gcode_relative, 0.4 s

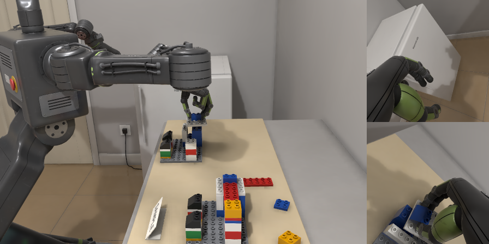R 411 -272 923, 0 0 -100, 83 -55 0, 26, tips 16 25 124, 24 66 125, 7 65 126, -10 43 56, -22 42 51. L 419 303 971, 0 1 -100, -100 -1 0, 42, tips 15 -18 124, 23 -75 125, 6 -75 125, -10 -40 66, -22 -39 59. Base. Camera -263 -1088 1312, 56 74 -36, 78 -62 -5

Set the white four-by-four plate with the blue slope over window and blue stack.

T1 G91 G1 X-2.7 Y14.7 Z-9.3 A0.0 B-0.1 C-5.0 S10.5
T2 G91 G1 X-0.4 Y-0.2 Z0.2 A0.0 B0.0 C0.0 S41.7
